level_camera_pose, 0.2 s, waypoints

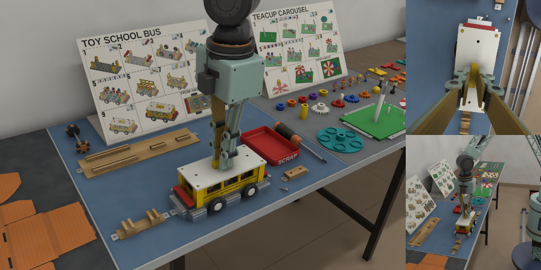R 53 470 651, -1 100 0, 53 0 -85, 13. Base. Camera 579, 1 54 84, 100 -2 0
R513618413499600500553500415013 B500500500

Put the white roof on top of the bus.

R513618413499600500553500415024
